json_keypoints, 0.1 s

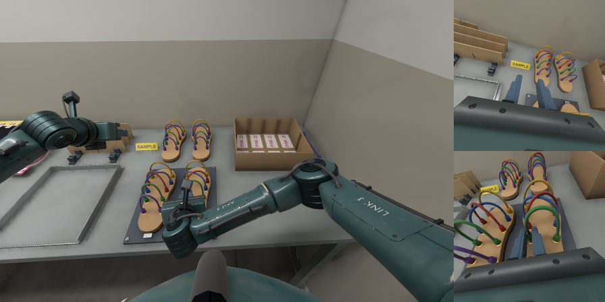R 456 99 63, 86 11 -50, 12 -99 0, 11. L 591 306 216, 80 -7 -60, -5 -100 5, 31. Base. Camera 113 -6 540, 75 -5 -66, -7 -100 0
{"right": {"points": [352.6, 86.7, 122.3, 454.1, 115.1, 62.8, 458.0, 83.9, 62.9]}, "left": {"points": [495.0, 314.6, 288.1, 589.4, 281.0, 217.3, 591.8, 331.3, 214.7]}, "base": [0.0, 0.0, 0.000]}

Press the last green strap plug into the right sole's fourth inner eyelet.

{"right": {"points": [352.6, 86.7, 113.4, 454.8, 109.4, 53.8, 457.3, 89.6, 53.9]}, "left": {"points": [495.0, 314.8, 288.2, 589.3, 281.1, 217.4, 591.8, 331.5, 214.8]}, "base": [0.1, 0.2, 0.000]}
